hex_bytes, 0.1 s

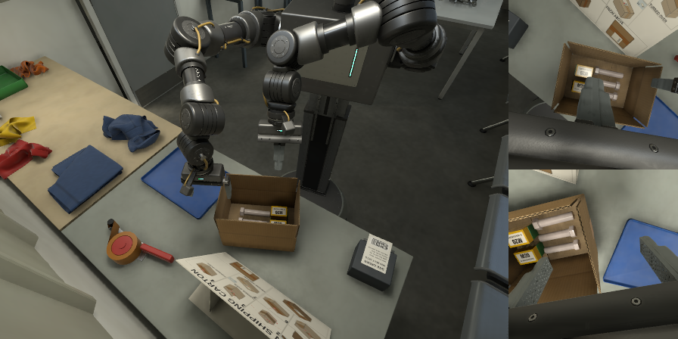R -166 675 457, 0 100 0, -99 0 10, 110. L 43 554 462, -4 91 -41, -99 0 10, 0. Base. Camera 941, -3 78 63, 100 4 0

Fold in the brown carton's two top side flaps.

7FE8018438008008000007E37FF834800800800FFF800800800
